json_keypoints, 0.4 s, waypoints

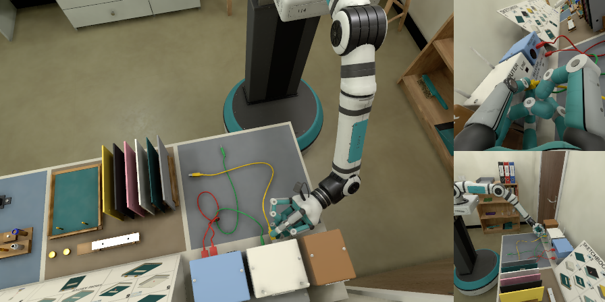R 776 -274 93, 39 -91 -13, -8 10 -99, 9, tips 0 -10 148, 26 -8 108, 7 12 148, -6 11 148, 20 6 93. Base. Camera 867 -400 927, -40 4 -91, 19 98 -4
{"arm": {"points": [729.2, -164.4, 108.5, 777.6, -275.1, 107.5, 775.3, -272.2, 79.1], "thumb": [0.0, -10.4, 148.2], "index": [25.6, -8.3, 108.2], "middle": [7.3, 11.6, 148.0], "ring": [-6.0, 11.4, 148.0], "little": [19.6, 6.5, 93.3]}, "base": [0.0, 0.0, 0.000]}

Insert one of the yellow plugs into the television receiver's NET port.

{"arm": {"points": [730.3, -166.6, 110.4, 778.3, -276.7, 102.2, 776.7, -274.2, 82.5], "thumb": [0.0, 3.7, 140.3], "index": [25.8, -8.2, 108.6], "middle": [4.9, 5.8, 145.0], "ring": [-1.4, 0.9, 142.2], "little": [19.6, 6.5, 93.0]}, "base": [0.1, -0.1, 0.000]}
